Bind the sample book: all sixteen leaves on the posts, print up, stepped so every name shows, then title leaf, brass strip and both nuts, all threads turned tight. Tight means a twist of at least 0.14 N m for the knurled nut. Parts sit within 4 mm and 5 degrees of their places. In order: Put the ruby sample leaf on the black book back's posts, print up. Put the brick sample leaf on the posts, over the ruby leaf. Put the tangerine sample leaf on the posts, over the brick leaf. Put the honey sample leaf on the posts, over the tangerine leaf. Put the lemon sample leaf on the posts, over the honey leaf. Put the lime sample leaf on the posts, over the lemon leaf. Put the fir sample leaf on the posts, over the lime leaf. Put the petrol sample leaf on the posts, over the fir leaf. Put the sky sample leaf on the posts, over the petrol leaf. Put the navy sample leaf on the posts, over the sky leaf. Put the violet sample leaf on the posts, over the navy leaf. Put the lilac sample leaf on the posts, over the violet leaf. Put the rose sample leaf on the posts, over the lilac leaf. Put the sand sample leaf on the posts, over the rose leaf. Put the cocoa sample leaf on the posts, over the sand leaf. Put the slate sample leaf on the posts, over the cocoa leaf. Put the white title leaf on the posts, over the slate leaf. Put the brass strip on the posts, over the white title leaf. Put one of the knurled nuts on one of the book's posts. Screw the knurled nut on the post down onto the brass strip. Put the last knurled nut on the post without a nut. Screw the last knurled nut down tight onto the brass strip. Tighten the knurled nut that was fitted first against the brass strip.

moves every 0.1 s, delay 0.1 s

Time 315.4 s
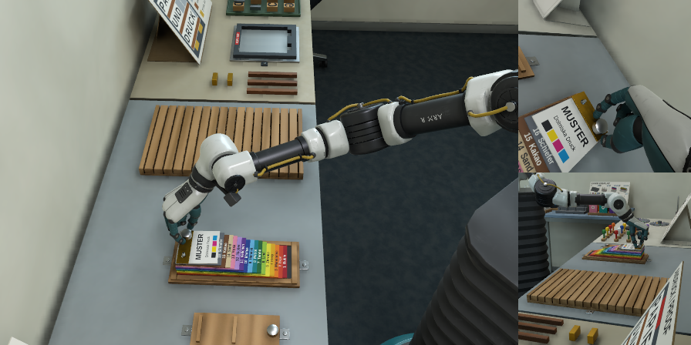C547 R458742427500600500411500454005t500533624i531561626m507545570r490542562l479541556e558683449

Rt508510499i494490497
Rt509506500i496493498
Rt509506499i496493497
Rt510506499i495493498
Rt510506498i494493497
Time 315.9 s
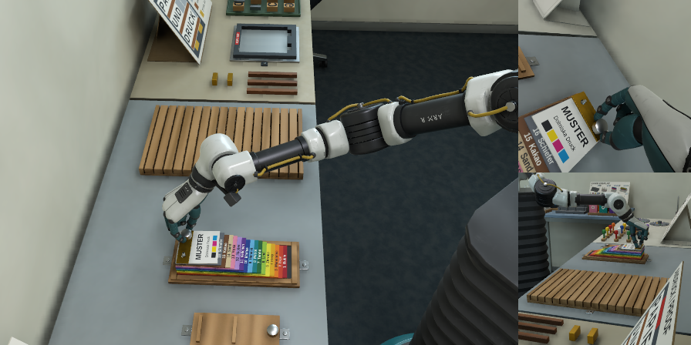C547 R458742427500600500411500454002t504535625i527560626m507545570r490542562l479541556e558683449

Rt511506498i493493497
Rt511507498i493492497
Rt511509497i494491497
Rt510510497
Rt509511497i499490497
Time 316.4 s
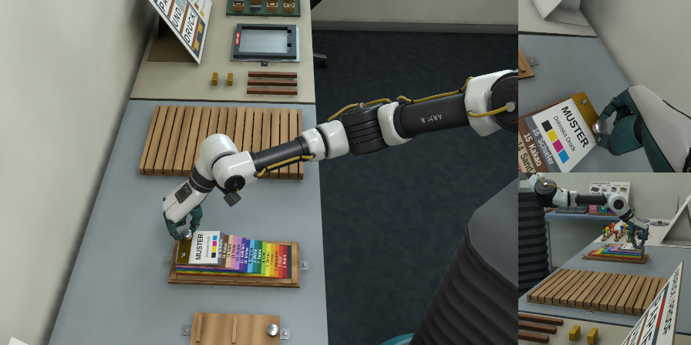C547 R458742427499600500411500454009t512530625i517564626m507545570r490542562l479541556e558683449

Rt504499500i499501500
Rt503496500i499504500
Rt501496499
Rt495498499i504502499
Rt488502500i511499500
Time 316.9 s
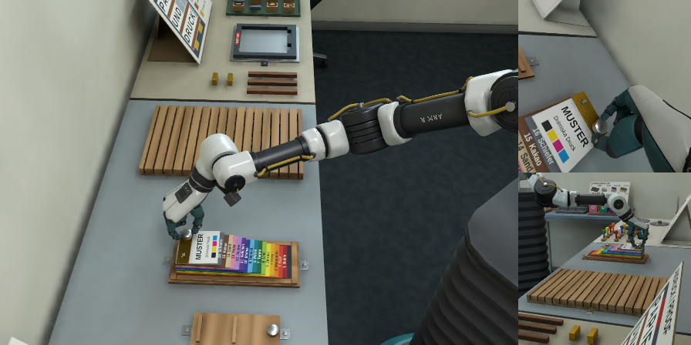C547 R458742427499600500411500454015t517526624i515567626m507545570r490542562l479541556e558683449

R501499500t485506500i514495500
Rt489508500i511493500
Rt496509500i503492499
Rt504510499i497491498
Rt508510499i494490498
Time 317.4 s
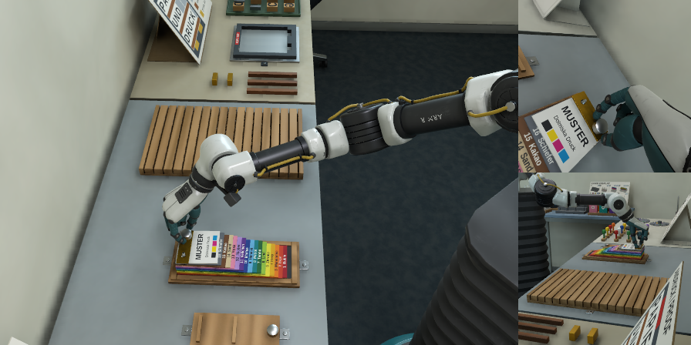C547 R458742427500600500411500454002t501535624i530560625m507545570r490542562l479541556e558683449

Rt509506499i495492498
hold
Rt509505499i495493497
Rt510506499i494493497
Rt511507498i494493497
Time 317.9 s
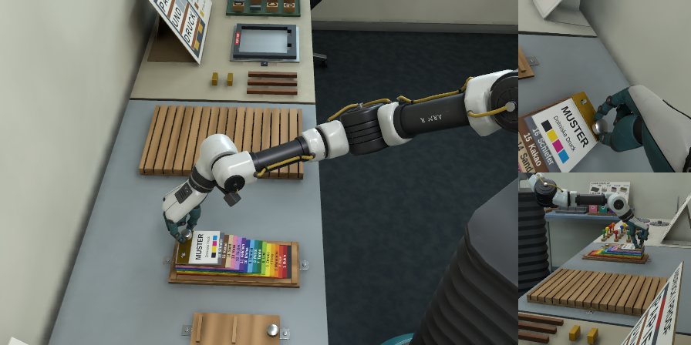C547 R458742427499600500411500454004t505534624i526561626m507545570r490542562l479541556e558683449

Rt511508498i494492497
Rt510509497i494491497
Rt509509497i495490497
Rt508511497
Rt504500499i498500499
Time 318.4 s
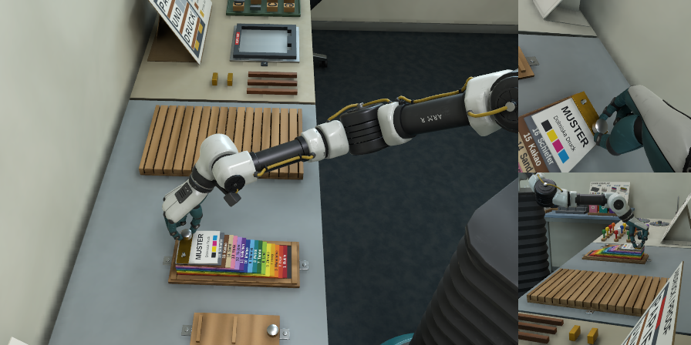C547 R458742427499600500411500454009t514530625i516564626m507545570r490542562l479541556e558683449

Rt503497499i499503499
Rt501496500i499504500
Rt497497500i502503500
Rt490500500i508501500
Rt485504500i513496500
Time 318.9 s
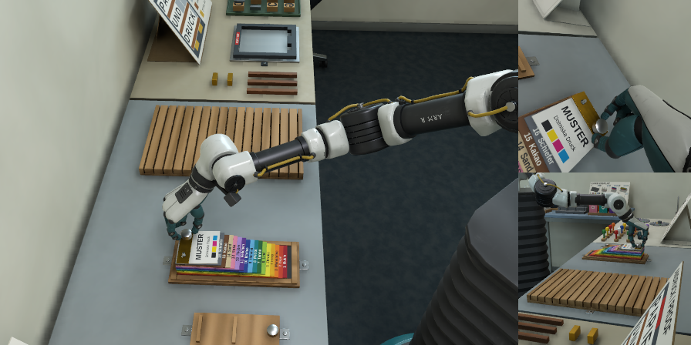C547 R458742427500600500411500454015t515526625i516568625m507545570r490542562l479541556e558683449

Rt486507500i513493500
Rt493508500i507493500
Rt502509499i500492499
Rt508511499i495490498
Rt508510498i494490497
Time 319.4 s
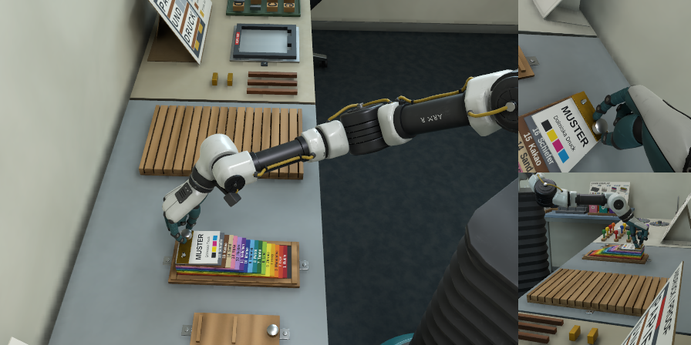C547 R458742427500600500411500454001t502536624i530559625m507545570r490542562l479541556e558683449

Rt508505500i495493498
Rt509505499
Rt510505499i495494497
Rt511506498i494493497
Rt511506498i493493497
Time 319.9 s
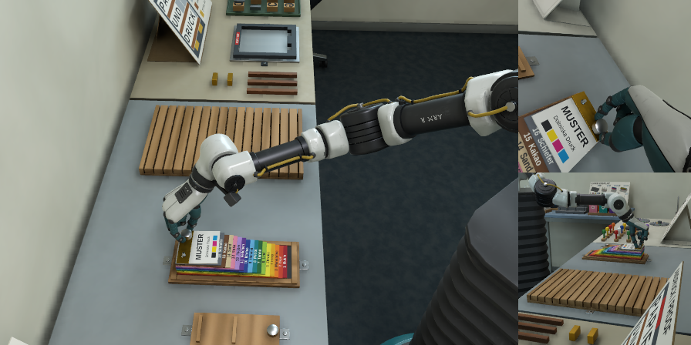C547 R458742427500600500411500454004t505534625i526561626m507545570r490542562l479541556e558683449

Rt511508497i494492497
Rt510509497i495491497
Rt509510497i497491497
Rt507511497i498491497
Rt503499500i498503500
